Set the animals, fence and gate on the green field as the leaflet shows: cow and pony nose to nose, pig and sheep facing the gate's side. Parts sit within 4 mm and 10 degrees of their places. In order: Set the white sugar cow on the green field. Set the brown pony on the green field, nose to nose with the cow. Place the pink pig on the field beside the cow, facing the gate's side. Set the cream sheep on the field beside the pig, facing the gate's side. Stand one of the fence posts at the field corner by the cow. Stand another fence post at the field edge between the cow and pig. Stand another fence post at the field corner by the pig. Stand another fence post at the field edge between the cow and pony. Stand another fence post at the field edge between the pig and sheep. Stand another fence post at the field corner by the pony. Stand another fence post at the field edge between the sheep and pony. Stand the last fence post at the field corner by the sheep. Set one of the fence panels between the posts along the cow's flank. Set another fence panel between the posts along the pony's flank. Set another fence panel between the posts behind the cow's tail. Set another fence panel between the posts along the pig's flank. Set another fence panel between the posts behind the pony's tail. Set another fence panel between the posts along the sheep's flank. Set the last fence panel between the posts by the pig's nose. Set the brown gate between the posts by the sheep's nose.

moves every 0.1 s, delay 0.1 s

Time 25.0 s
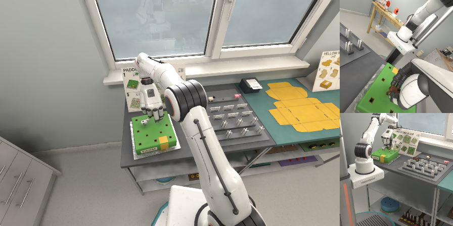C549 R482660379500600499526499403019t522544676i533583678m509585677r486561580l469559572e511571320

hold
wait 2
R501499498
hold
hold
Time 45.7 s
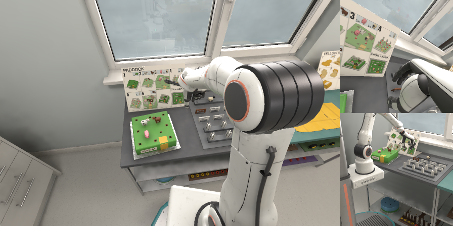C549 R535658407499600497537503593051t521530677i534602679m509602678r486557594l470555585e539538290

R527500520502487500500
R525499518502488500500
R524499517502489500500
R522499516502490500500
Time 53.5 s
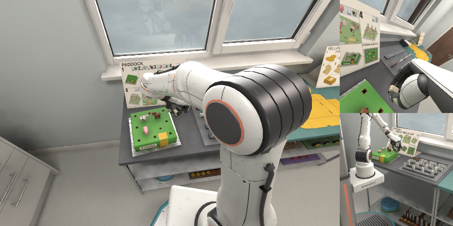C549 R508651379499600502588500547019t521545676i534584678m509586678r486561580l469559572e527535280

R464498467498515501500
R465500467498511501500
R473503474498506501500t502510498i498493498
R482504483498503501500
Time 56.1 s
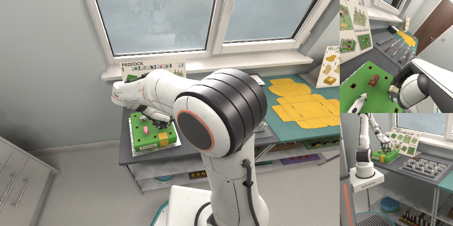C549 R489655362499600500597501522019t521545677i533584678m509585678r486561580l469559572e517538282

R501506499
R501504499
hold
R501500500
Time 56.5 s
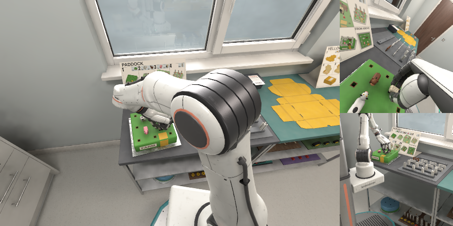C549 R489658362499600500597501522019t521545677i533584678m509585678r486561580l469559572e516539283

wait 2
Rt502508498i499494498m500498499
R501499499t501503500i500498500m500499500
R501498499t500499500i500501500m500501500
R501496499t500499500i500501500m500501500
R501488499t500498500i500502500m500502500
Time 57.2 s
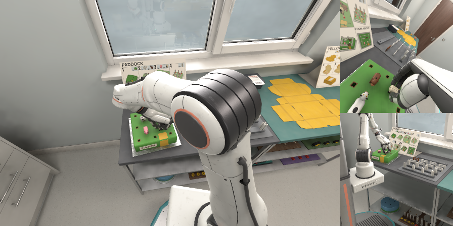C549 R489657362499600500597501522022t521543677i534585679m509586678r486561580l469559572e517539282

R502478500t500498500i500503500m500503500
R506467500500499500500t500495500i500507500m500506500r500499502l500499502
R511462502500497500500t500491500i500512500m500511500r500500505
R523472504500492500500t500490500i500513500m500512500r500498505l501497507
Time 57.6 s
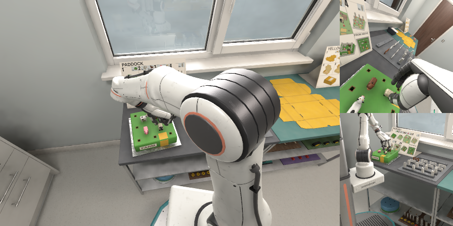C549 R491644362498600501597502525034t521538677i534592678m509593678r486560582l469558574e522536277

R533488506499487499500t500494500r500497509l501498505
R534498506500484499500l501497505
R529502505500483500500r500501505l501498504
R526504503501482500500r500500503l501499504
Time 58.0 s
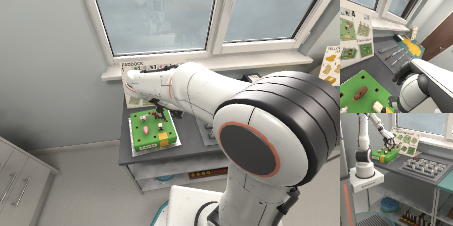C549 R503642365498600499590502543048t521532677i534601679m509601678r486557590l469555580e529532271

R526504504501482499500r500500503
R526503504501483499500l500501502
R526504504501483499500l500501502
R525504503501483500500
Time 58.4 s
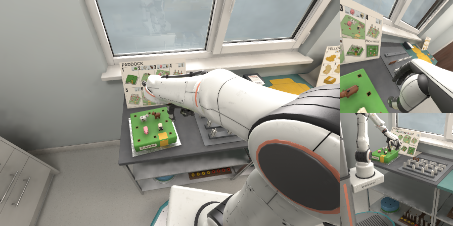C549 R514644367499600499575502566049t521531677i534601679m509601678r486558593l470555583e537530263

R525504503501483500500
R526504503501483499500
R526504504502483499500
R525504504501483500500
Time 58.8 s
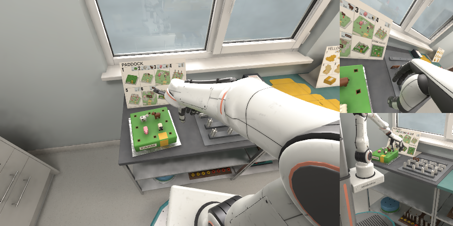C549 R524646369500600498555501583049t521531677i534601679m509601678r486558593l469555584e542529256

R525504504501483500500
R526504504501483500500
R525504503501483500500
R522503503501485500500
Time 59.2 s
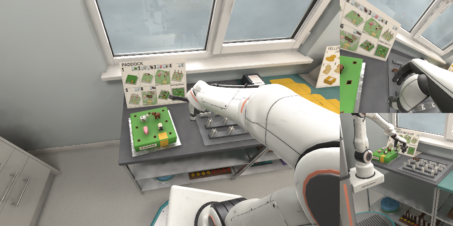C549 R536648371500600498528502596049t521531677i534601679m509601678r486558593l469556584e543529252

R519502503501488500500
R518502503501490500500
R516502502501491500500
R515502502501491499500
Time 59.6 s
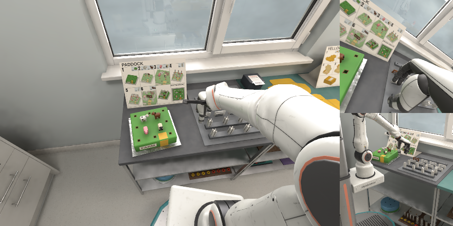C549 R543649373499600499511501599049t521531677i534601679m509601678r486558593l469556584e543529253

R515502502501491499500
R514502502501492500500
R516504502500492500500
R518506502500492500500
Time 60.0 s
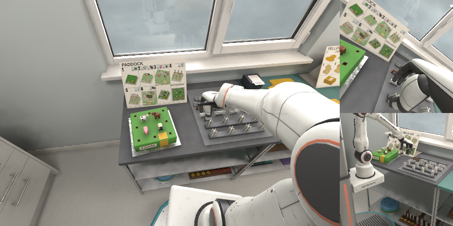C549 R549650374500600500499500600049t521531677i534601679m509601678r486558593l469556584e543529255

R519507503500492500500
R518507503501493500500
R516511502501495500500
R513513502500497500500
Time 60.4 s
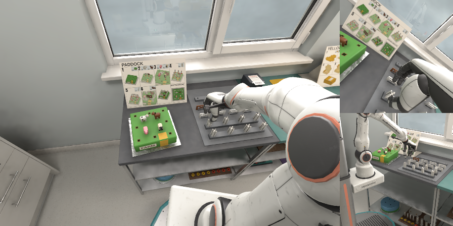C549 R557655375500600500487500599049t521531677i534601679m509601678r486558593l469556584e546530262

R507508501500498499500
hold
hold
hold
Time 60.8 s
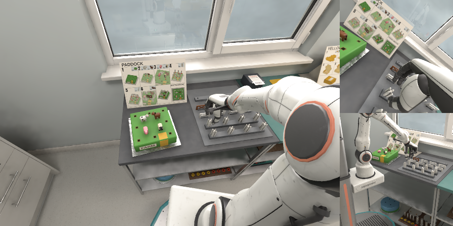C549 R559657376500600500485500599049t521531677i534601679m509601678r486558593l469556584e547530265

hold
hold
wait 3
R500509500500500501500t500507500i500493500m500494500
R500517501
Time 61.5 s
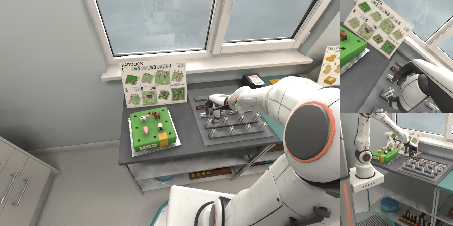C549 R559658376500600500485500599046t521533677i534600679m509600678r486558593l469556584e547530266

R500521500t500507500i500493500m500494500
R500517500t500506500i500493500m500494500
R500510499t500506500i500493500m500494500
Rt500506500i500493500m500494500
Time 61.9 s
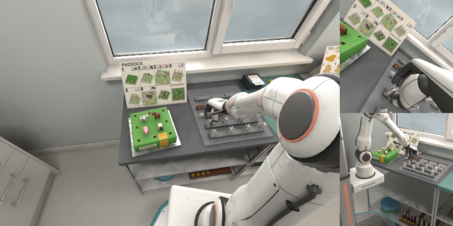C549 R559666376499600500485500599030t521541677i534591679m509593678r486558593l469556584e548531271

Rt500506499i500493499m500494499
Rt500506500i500493500m500494500
Rt500506500i500494500m500495500
Rt500500499i500500499m500495500
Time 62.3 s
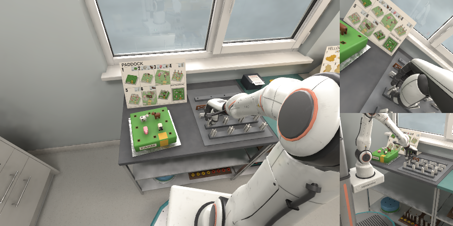C549 R559666376500600500485500599017t521546677i534584679m509586678r486558593l469556584e548531271

Rt501505498i499498499m499499499
Rt501509497i499496498m499498498r500500497l501500497
R500498499t501512497i499494499m499498498r500500496l501501496
R500491499i499494498r500500496
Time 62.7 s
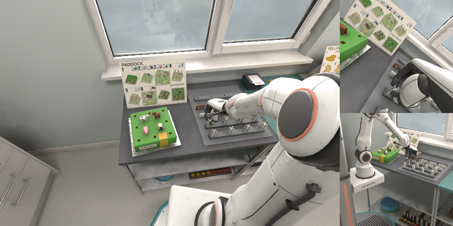C549 R559666376500600500485500599015t521548676i534583678m508584677r486558591l470556582e548531271

R499482500t500507498i499495498m500498499r500500496l501501496
R493472500r500500496
R485465501m500497499r500500496l501501497
R470470502t500506499m500495499r500501496l500501497
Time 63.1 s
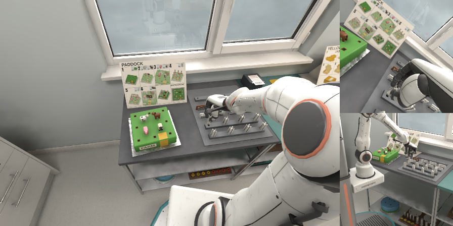C549 R556657376500600500485500599012t521550676i533580677m508585678r486558587l470557578e547530266

R455477503500499500500t500507498m500495498r499501496l500501497
R448482503r499501496l500501497
R447484503500498501500t500508498i499497500m500494498r499501496l500501497
R447485503
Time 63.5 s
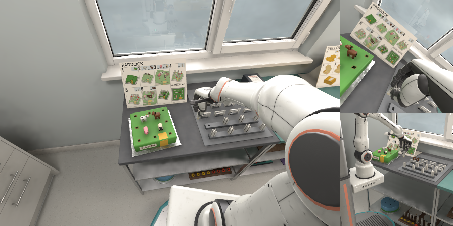C549 R537647378501600500484500599011t521550676i533580677m508585678r486558582l469558574e544529258

R447485503500498501500m500494498r500502498l500501498
R447484503500498501500
R447485503
R447485503500498502500
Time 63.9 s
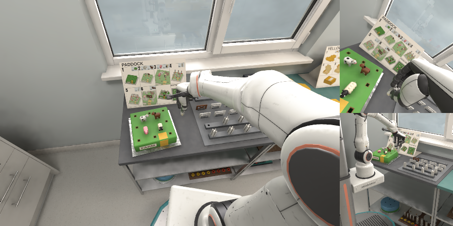C549 R514641379501600500481500598011t521550676i533580678m509584678r486560580l469560572e542529257

R448485502
R448485502500498501500
R448485503500498501500
R448485503499498501500
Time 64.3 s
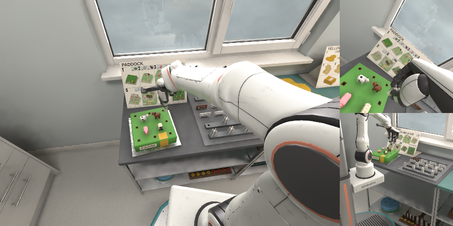C549 R488633381501600500479500598011t521550676i533580678m509584678r486560580l469560572e539530262

R449485503
R448485503500498501500
R449488502
R451499502500498501500t499508498i500498499m500494497r500501499
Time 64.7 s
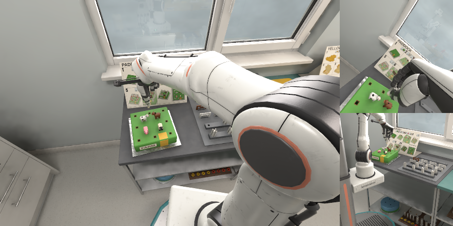C549 R465627383501600499477501597011t521550676i533580678m509584678r486560580l469560572e532532270

R455514502
R467530502501498502500
R481540500
R493537499
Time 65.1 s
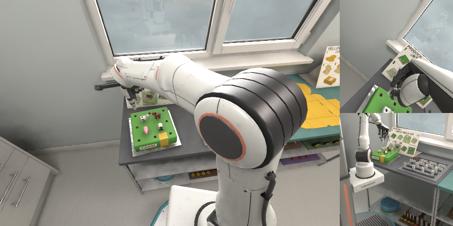C549 R450639384501600499475501597011t521550676i534580677m509584678r486561579l469560572e523536278

R499527499
R502513499
Rt498507498i500499500m500495498
Rt498505498
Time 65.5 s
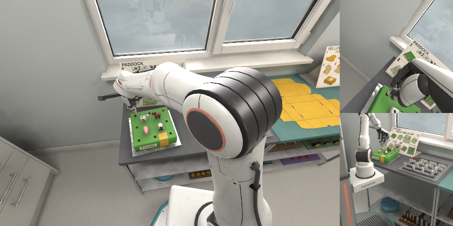C549 R449647383500600500474500597011t521550676i534580678m509584678r486561579l469560572e521537280

R501498500500500500500i499500500r499500500
Rm500495498l500500501
R501499499r500500501
hold
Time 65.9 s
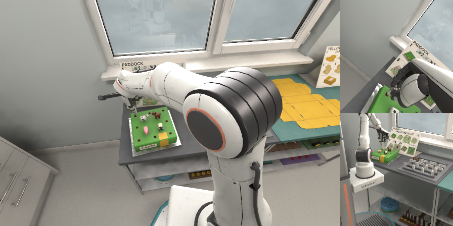C549 R449646384500600500474500597012t520549676i533580678m509584678r485561579l468560572e521537280

hold
hold
R501498499
hold
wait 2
